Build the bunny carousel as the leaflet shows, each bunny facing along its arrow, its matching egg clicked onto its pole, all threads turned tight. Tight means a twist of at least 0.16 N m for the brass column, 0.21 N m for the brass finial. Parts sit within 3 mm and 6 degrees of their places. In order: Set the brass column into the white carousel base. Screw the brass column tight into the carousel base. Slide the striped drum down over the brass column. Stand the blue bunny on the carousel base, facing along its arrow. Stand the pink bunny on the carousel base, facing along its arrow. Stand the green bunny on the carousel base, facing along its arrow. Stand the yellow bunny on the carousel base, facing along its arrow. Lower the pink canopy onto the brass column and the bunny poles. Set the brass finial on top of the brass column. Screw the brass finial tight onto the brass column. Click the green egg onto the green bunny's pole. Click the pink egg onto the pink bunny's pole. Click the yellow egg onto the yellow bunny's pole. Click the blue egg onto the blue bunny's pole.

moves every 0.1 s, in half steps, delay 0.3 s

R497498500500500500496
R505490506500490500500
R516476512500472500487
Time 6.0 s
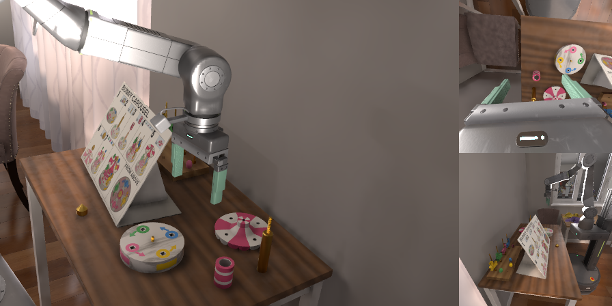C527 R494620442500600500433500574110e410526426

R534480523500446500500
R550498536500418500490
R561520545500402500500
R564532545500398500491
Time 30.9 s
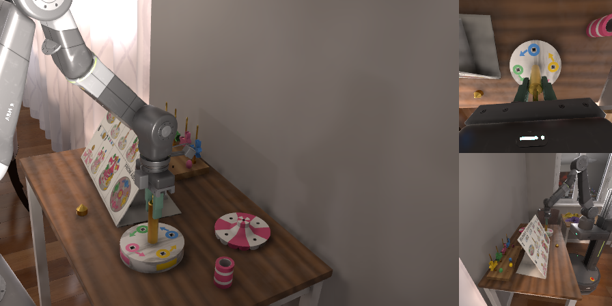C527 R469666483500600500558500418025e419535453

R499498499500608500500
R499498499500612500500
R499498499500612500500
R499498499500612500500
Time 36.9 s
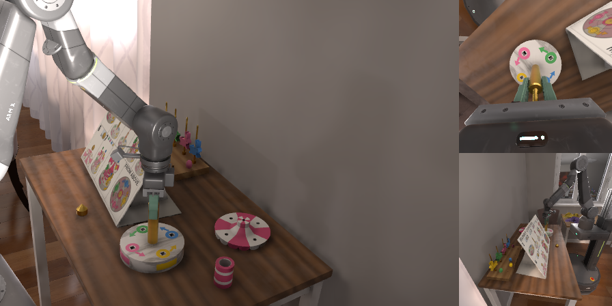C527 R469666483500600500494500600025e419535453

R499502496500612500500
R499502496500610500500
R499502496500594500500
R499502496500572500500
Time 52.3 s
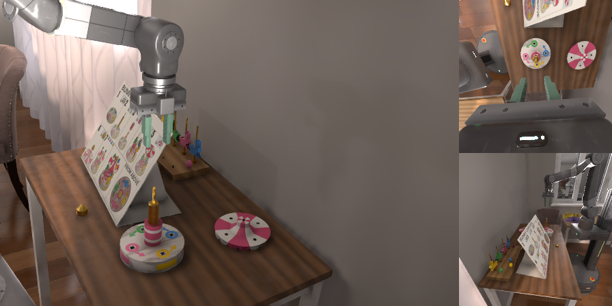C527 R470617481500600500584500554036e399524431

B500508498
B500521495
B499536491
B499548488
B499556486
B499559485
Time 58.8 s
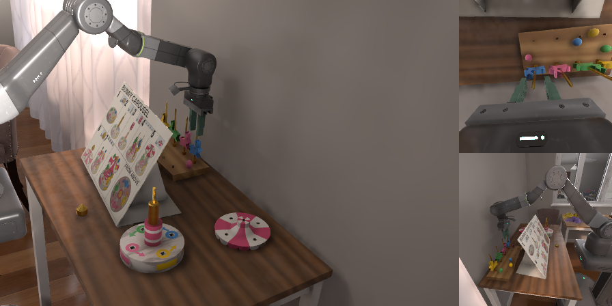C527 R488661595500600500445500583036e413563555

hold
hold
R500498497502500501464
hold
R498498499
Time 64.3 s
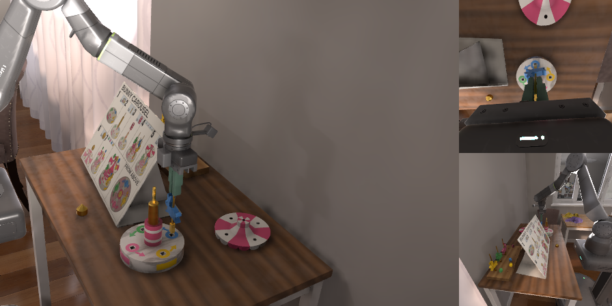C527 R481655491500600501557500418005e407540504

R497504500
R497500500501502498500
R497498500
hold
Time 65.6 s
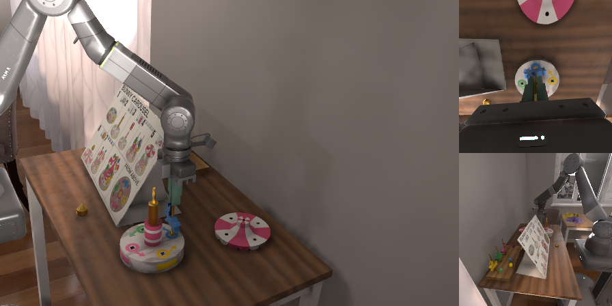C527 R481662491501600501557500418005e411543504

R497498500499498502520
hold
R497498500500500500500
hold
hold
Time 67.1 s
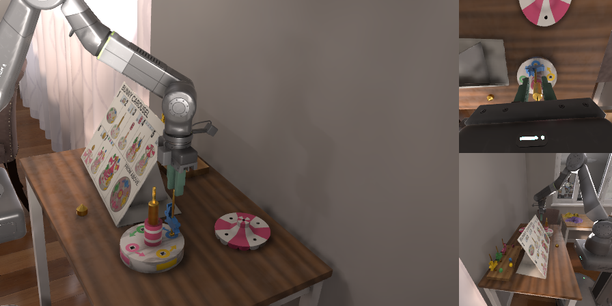C527 R481651491501600501557500418025e407540504

R547484597500414500500
R527494610500410500500
R508494617500410500500
R492494617501412498500
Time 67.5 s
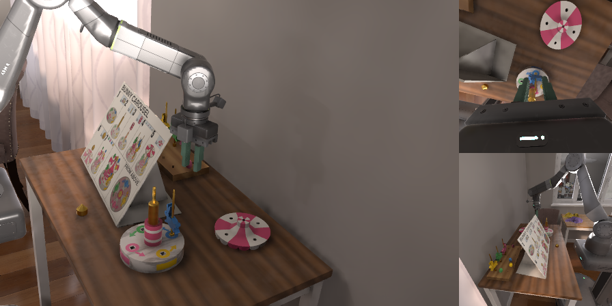C527 R491642504500600501586500449028e407540508

R485494617501414498500
R480494617501416498500
R478494616500416500503
R476494615500416500500
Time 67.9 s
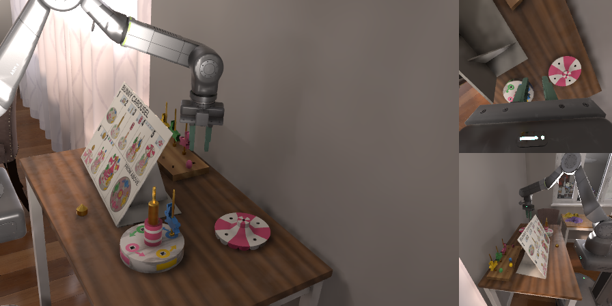C527 R492641529500600501599500514028e409543519

R476494615500416500504
R478494616501416498500
R478496616502416501500
R479496614502416501500
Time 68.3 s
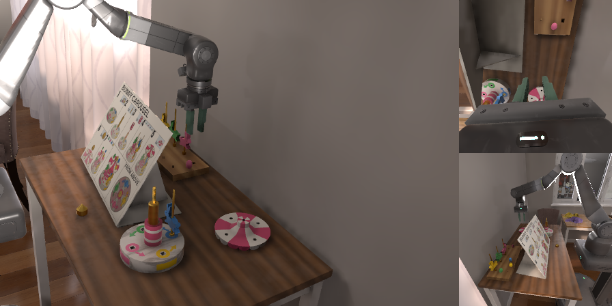C527 R488640554500600500572500570029e406544530

R479496614501416498500
R478498613501418498500
R478504613500418500503
R481514603500424500500
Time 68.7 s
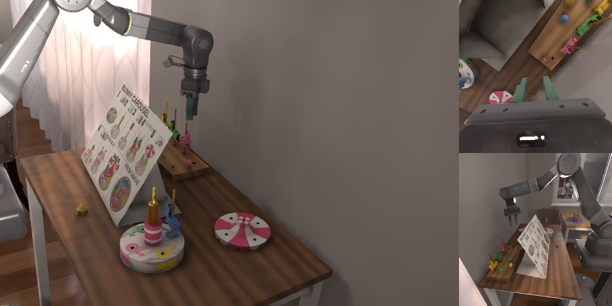C527 R484639580500600500516500599032e405548541

R484526590500434500500
R489536558503456500500
R495540529503478500500
R497530507500492500500
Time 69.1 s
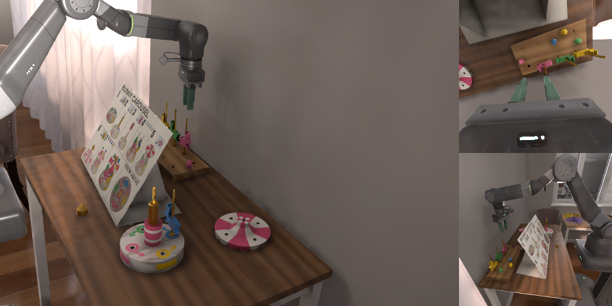C527 R479641603500600500459500591035e404555554

R497520500
hold
R500502497
hold
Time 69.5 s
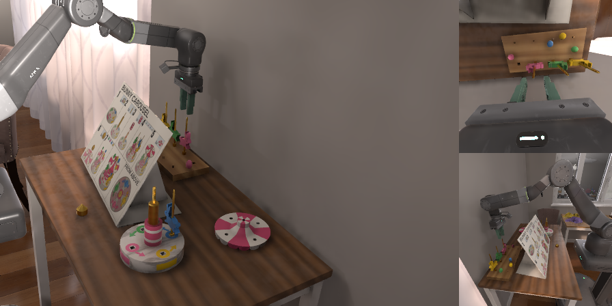C527 R478649610500600500445500583035e406560560

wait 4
R499498494
hold
hold
hold
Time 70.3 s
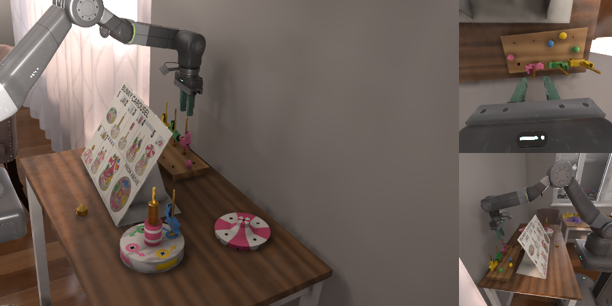C527 R478650610500600500445500583035e406561560

R498520499
R498542499
R500554500
R500550500
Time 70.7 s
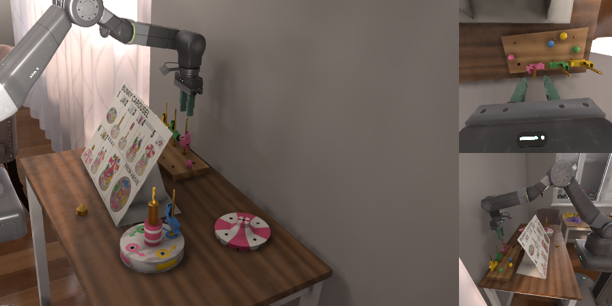C527 R479650609500600500445500583035e406560560

R498538499
R497522497
R500508497
hold
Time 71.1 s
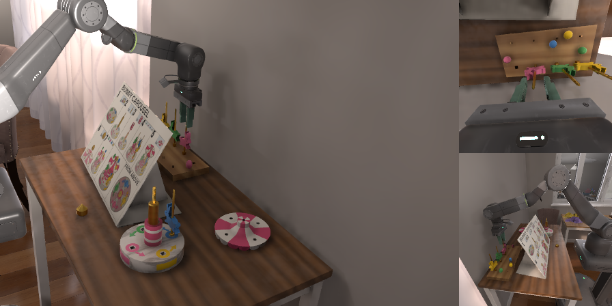C527 R479661609500600500445500583035e408564562

hold
hold
R498498499501500498465
hold
hold
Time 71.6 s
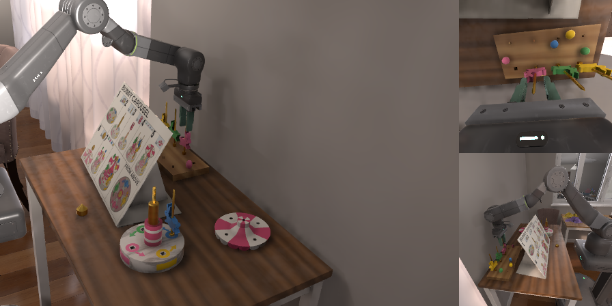C527 R479663609500600500445500583035e409565563

hold
hold
hold
hold
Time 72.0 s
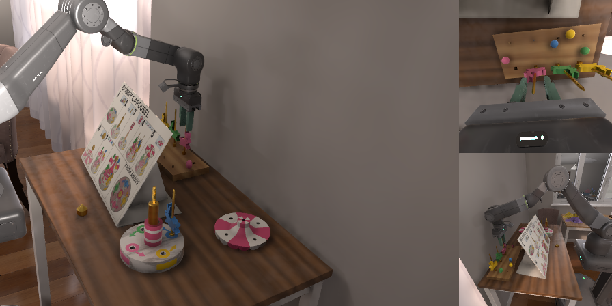C527 R479663609501600500445500583035e408565563

hold
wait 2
R498472496
R499446494
R500424477
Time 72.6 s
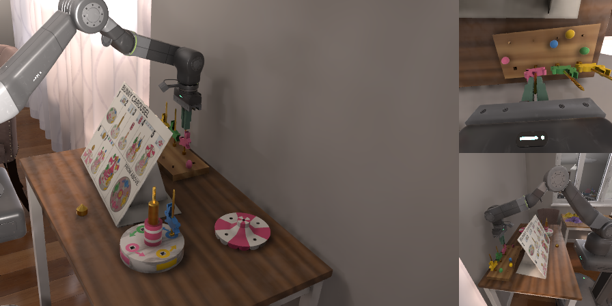C527 R479663609500600501445500583005e408565562

R504420454
R508430424500502500500
R509448399
R511462385499502502500
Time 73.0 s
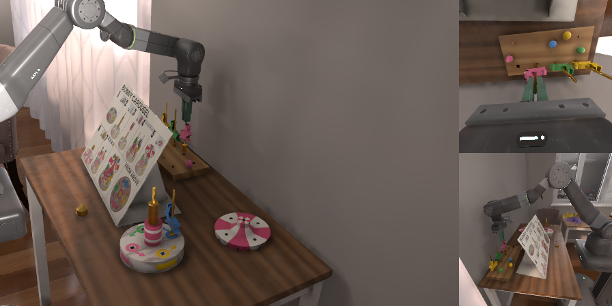C527 R479654608501600500445500583005e406561560

R512468384499504502500
R511470385500504500500
R511468385
R511468385500502500500
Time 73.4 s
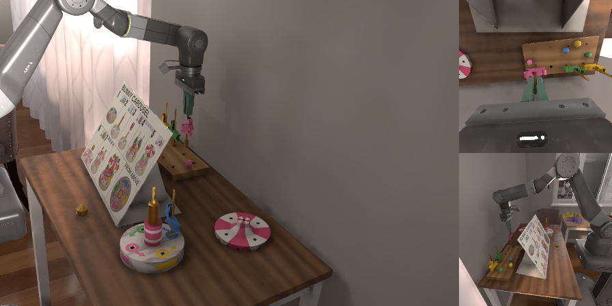C527 R481642588500600500446500584005e404550547

R511470385499504502500
R511470385
R511468385498502499500
R511468385498504499500
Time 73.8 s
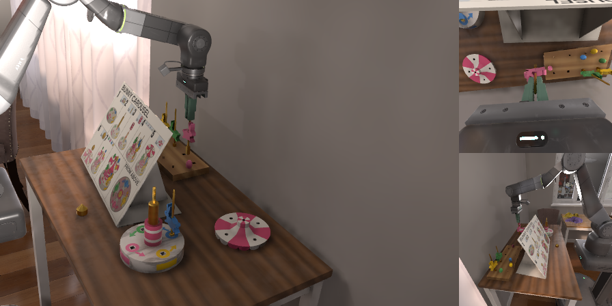C527 R484635563500600501448499585005e402543534

R511468385
R511470385500502500500
R507468387500502500500
R490472389
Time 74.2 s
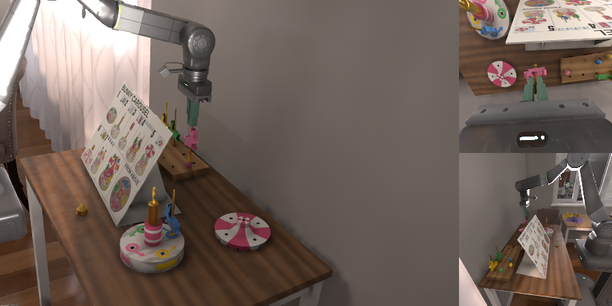C527 R486629538500600501450500587005e401538522

R468478397
R432488425498496499500
R401500453498490499500
R383506472500488500500
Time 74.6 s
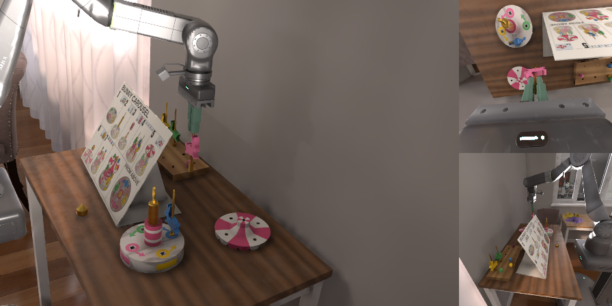C527 R488623514500600501451499587005e399536512

R382512477499490502500
R392522471499490502500
R408534461500492500500
R448548450500496500500
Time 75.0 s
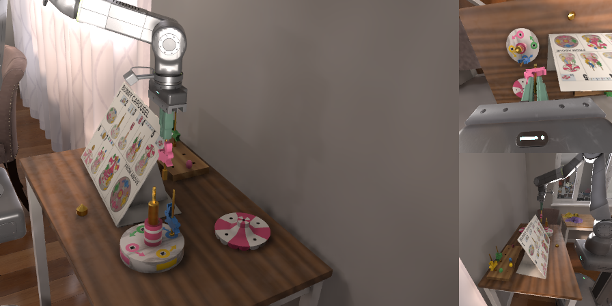C527 R469623501501600501446500584005e383528506

R488562442
R518568437
R526568439500502500500
R527562442
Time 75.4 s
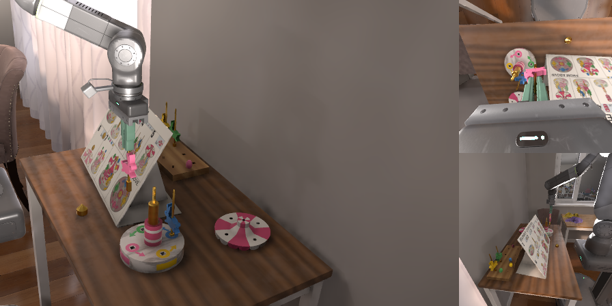C527 R451630493501600501442500581005e371525503

R522558448
R515546466498502499500
R507536485
R500524497
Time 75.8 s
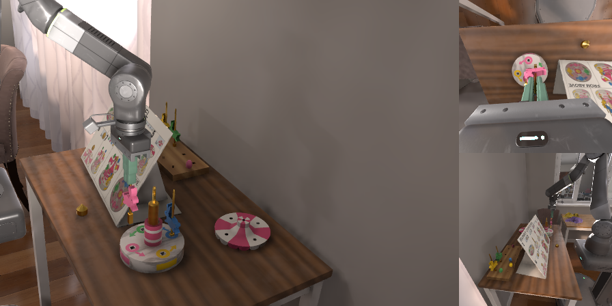C527 R455645479500600501442499582005e385529499

R497516500
R497508500
hold
hold
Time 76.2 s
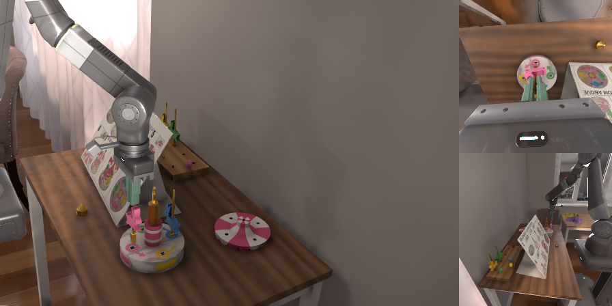C527 R458653475501600501443500582005e393532497

hold
hold
R497498503
R498498506
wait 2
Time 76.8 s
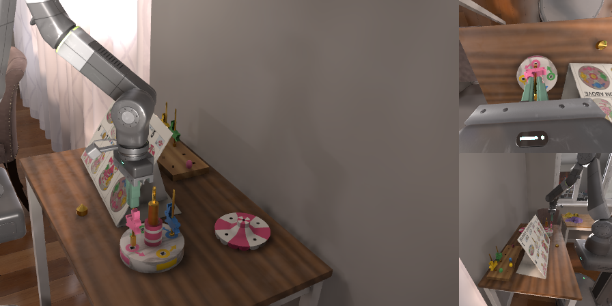C527 R458655474501600501443500582005e394533497

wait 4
R496498499
R495500496
R495506496
R496512499
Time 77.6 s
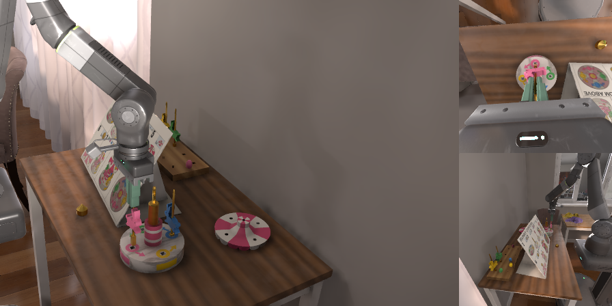C527 R458655475501600501443500582005e393533497

R497512500
R499508502
R499504502
hold
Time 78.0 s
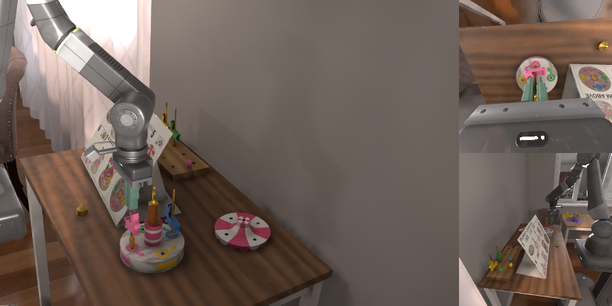C527 R457657474501600501443500582005e394533497

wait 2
R499512502499500502500
R500524503
R500524503
R499514502
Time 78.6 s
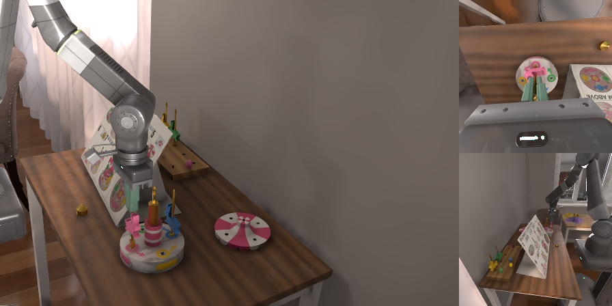C527 R457658474501600501443500582005e395534497

hold
hold
hold
R497498500500500500520
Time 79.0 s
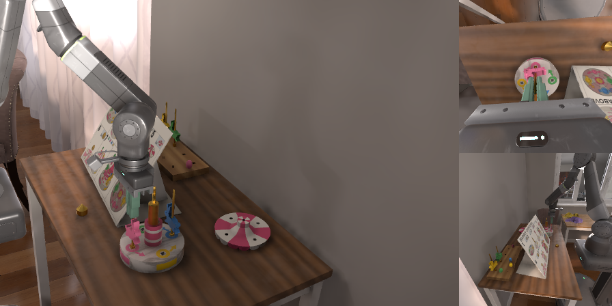C527 R458662475500600500443500582005e399535497

hold
hold
hold
hold
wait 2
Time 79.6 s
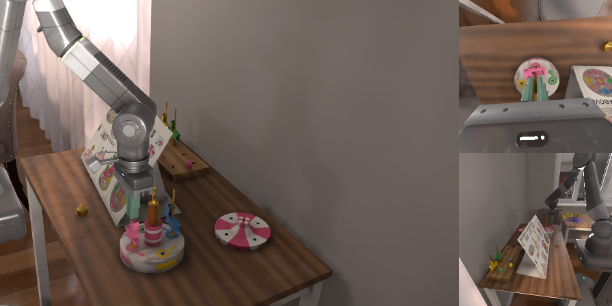C527 R457662475500600500443500582017e399536497

hold
R499500502
hold
hold
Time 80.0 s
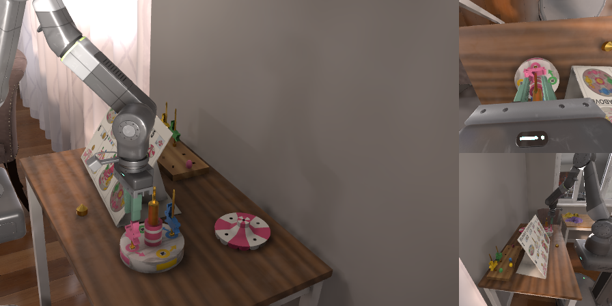C527 R457662475500600500443500582025e399535497

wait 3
R497472500
R497446500
R497430500
R499422502
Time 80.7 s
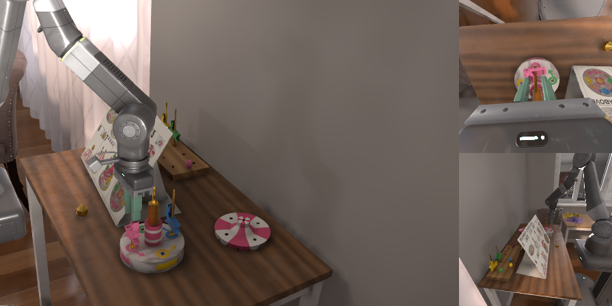C527 R457662475499600500443500582025e399536497

R497406503
R498392509
R501392534
R502406564
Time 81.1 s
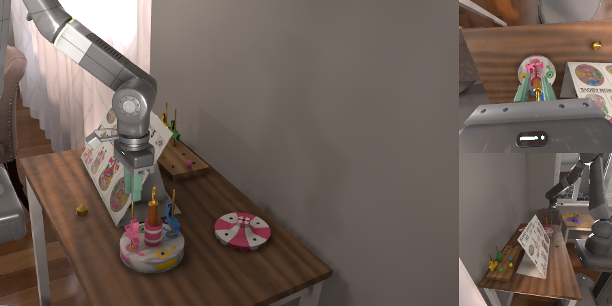C527 R458646475500600500443500582025e390531498

R505430592
R507454609502500501503
R508476617
R508490620
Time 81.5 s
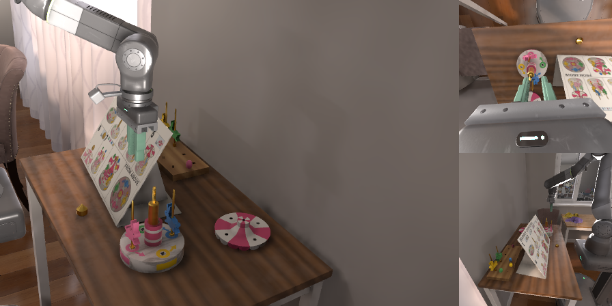C527 R458625484500600500443500582025e378527501

R507498622501502498500
R507500622
R507502622
R510504621
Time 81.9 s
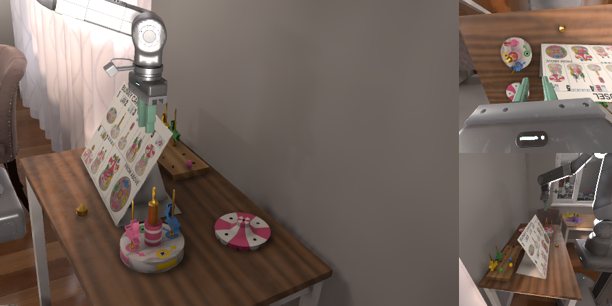C527 R460620509500600500443500582028e375526507

R508502620502500501503
R508502620
R507502622
R507502622
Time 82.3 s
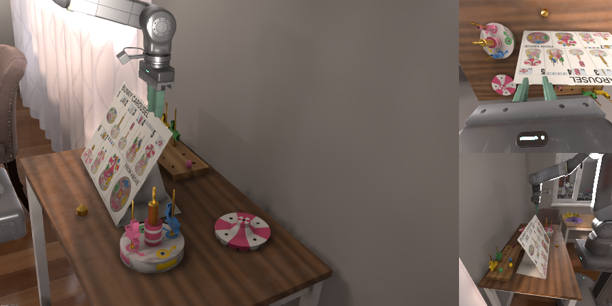C527 R462620535500600500444500583028e378527515

R508500620501502498500
R508500620
R507500619
R507502619
